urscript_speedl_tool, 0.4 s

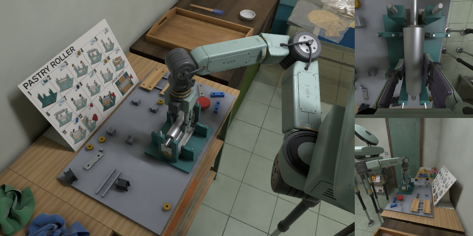R 8 717 565, 0 100 0, 89 0 -46, 35. Camera 845, 0 77 63, 100 0 0

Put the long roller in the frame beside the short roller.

speedl(in_tool([0.001, 0.001, 0.029, 0.00, 0.00, 0.00]), a=5)
rq_move(201)
